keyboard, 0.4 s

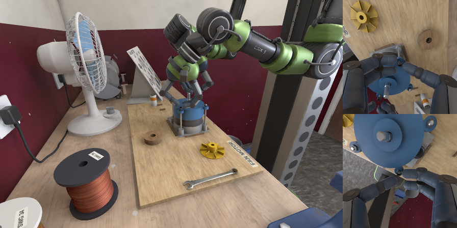R 85 202 579, 4 100 -3, -78 5 63, 9, tips 0 -14 128, 12 13 129, -12 13 129. L 23 201 459, -5 100 1, -99 -5 12, 9, tips 0 13 128, 12 -13 129, -12 -13 129. Base. Camera 322, -2 44 90, 100 3 0

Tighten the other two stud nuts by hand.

R> d1 f4 w1 x9 thumb 0 3 -1 index 0 -3 -1 middle 0 -3 -1 L> f6 x9 thumb 0 -4 -1 index 0 4 0 middle 0 3 -1
